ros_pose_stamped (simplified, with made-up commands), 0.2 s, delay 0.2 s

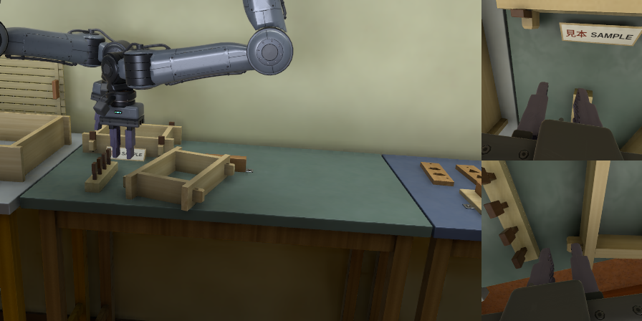R 77 -2 99, 3 -1 -100, -3 -100 1, 24. L 248 100 110, 2 20 -98, -10 -97 -20, 34. Base. Camera -1070 -367 484, 95 6 -31, 9 -99 6
right_pose: {position: {x: 0.0768, y: -0.0021, z: 0.0991}, orientation: {x: 1.000, y: -0.016, z: 0.017, w: 0.003}}
right_gripper: {position: 0.0243}
left_pose: {position: {x: 0.2479, y: 0.1002, z: 0.1099}, orientation: {x: -0.994, y: 0.050, z: -0.007, w: 0.101}}
left_gripper: {position: 0.0342}
base: {forward: 0.0000, left: 0.0000, turn_left: 0.000}

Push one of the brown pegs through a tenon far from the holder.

right_pose: {position: {x: 0.0663, y: 0.0634, z: 0.1003}, orientation: {x: 1.000, y: 0.020, z: 0.002, w: 0.000}}
left_pose: {position: {x: 0.2791, y: 0.1525, z: 0.1136}, orientation: {x: -0.990, y: 0.027, z: -0.001, w: 0.140}}
